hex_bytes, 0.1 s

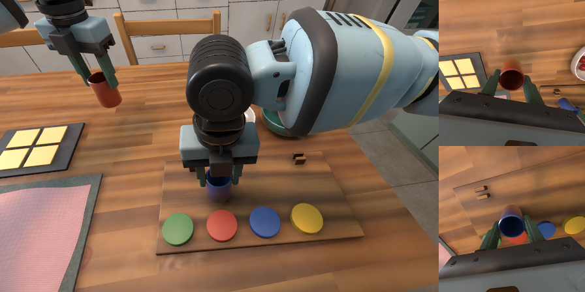R -1 331 200, 0 100 0, 100 0 8, 50. L -261 251 400, 1 100 0, 98 -1 -18, 48. Base. Head 0 50. Camera 402, 0 77 64, 100 0 0

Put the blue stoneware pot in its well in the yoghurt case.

800800800800800800A4E800800800800800800A7C800800800800800
